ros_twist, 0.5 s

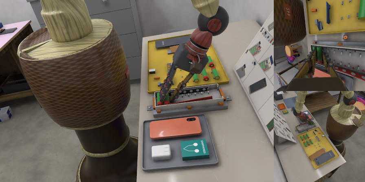R 369 -171 808, -54 -6 -84, 84 6 -54, 24. Camera 435 -822 1314, -20 79 -58, 98 11 -19

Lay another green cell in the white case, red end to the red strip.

twist: {linear: {x: 0.018, y: 0.015, z: 0.067}, angular: {x: 0.00, y: 0.00, z: 0.00}}
gripper: {position: 0.027}
